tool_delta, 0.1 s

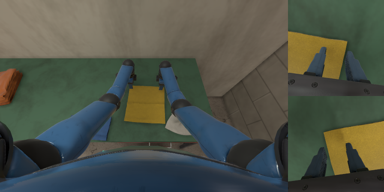R 136 780 539, 0 100 0, -7 0 -100, 44. L -103 779 551, -1 100 0, 7 0 100, 43. Base. Head 0 60. Camera 1655, 0 87 50, 100 0 0

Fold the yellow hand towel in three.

R500500501 L500500501 B500500500
